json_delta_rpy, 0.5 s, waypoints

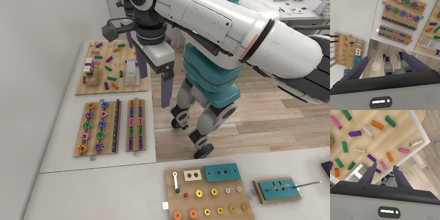R 260 -422 961, 1 1 -100, -97 -26 -1, 62. L 423 123 1168, 0 0 -100, 0 -100 0, 128. Base. Camera 569 419 1532, -30 -47 -83, -86 52 2

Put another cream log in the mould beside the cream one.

{"right": {"position": {"x": -97.0, "y": -138.7, "z": -55.0}, "rotation": {"roll": -0.2, "pitch": 0.4, "yaw": 30.5}}, "left": {"position": {"x": 0.1, "y": 0.0, "z": -0.2}, "rotation": {"roll": 0.1, "pitch": 0.0, "yaw": 0.0}}, "base": {"forward": -0.2, "left": 0.0, "turn_left": 0.0}}
